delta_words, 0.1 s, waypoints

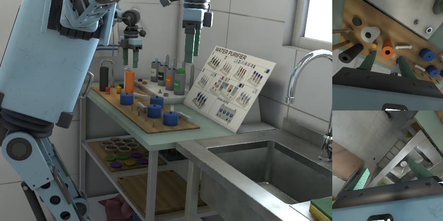R 79 190 1175, -1 100 0, 19 0 98, 110. L -140 384 2012, 2 100 0, 65 -1 -76, 62. Base. Camera 543, 2 28 96, 100 -6 0

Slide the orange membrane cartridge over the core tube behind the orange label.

R near 1 tipaway 0 L down 27 near 1 cw 1 B501499500
